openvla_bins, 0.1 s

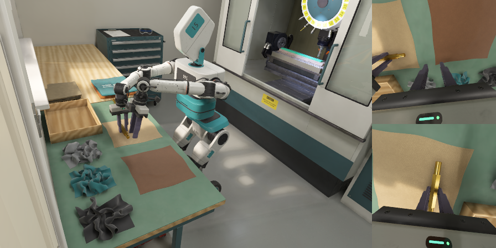R -371 32 1490, -8 85 51, -86 20 -47, 25. L -263 46 1262, -26 88 40, 50 48 -72, 40. Base. Camera 837, 8 -85 -51

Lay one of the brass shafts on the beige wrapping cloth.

128 128 128 128 128 128 79 128 128 128 128 128 128 79 128 128 128
